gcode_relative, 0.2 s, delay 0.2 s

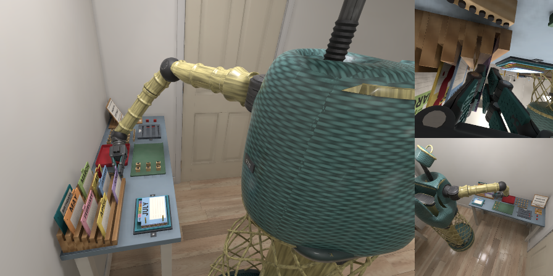R 639 -476 884, -6 93 -37, -99 -2 11, 8. Base. Camera 441 429 1596, -23 -84 -50, -97 21 8

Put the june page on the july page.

G91 G1 X0.2 Y-0.4 Z0.4 A0.0 B0.0 C0.0 S0.0
